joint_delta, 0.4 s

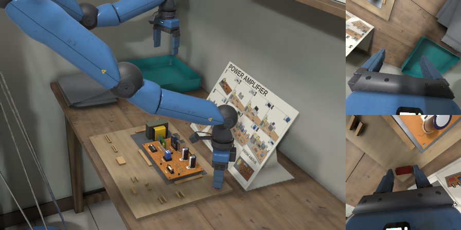R joints 15 40 32 0 -72 18, 615 -361 40, 0 0 -100, 55 84 0, 54. L joints -3 47 63 0 -110 20, 680 187 276, 0 0 -100, -29 96 0, 94. Torso joints 784. Base. Camera -13 -1243 870, 40 77 -49, 90 -44 4

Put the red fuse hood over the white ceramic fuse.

R500510472500519500500 L500500501500500500500 B500500500
